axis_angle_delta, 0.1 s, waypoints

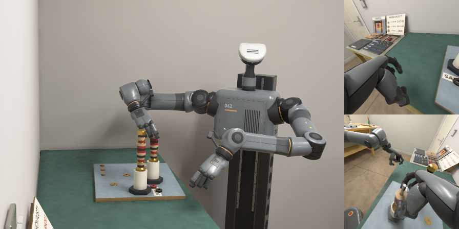R 520 -258 204, -30 29 -91, 79 61 -7, 19, tips 17 21 108, 26 70 109, 6 45 65, -13 42 58. L 670 -1 90, -8 -42 -90, -100 5 7, 23, tips 17 -19 108, 26 -73 109, 6 -44 75, -13 -40 66. Camera 2174 550 648, -90 -40 -18, -41 91 4

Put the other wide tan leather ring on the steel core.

right position: 1.3 -1.2 1.1; gripper: 2.4; thumb: 0.0 -0.2 0.0; index: 0.0 0.3 0.0; middle: 0.0 0.0 0.0; ring: 0.0 0.0 0.0
left position: 0.0 0.0 0.0; rotation: 0.36 -0.72 -0.59 0.4; gripper: 2.4; thumb: 0.0 0.0 0.0; index: 0.0 0.1 0.0; middle: 0.0 0.0 -0.1; ring: 0.0 0.0 -0.1
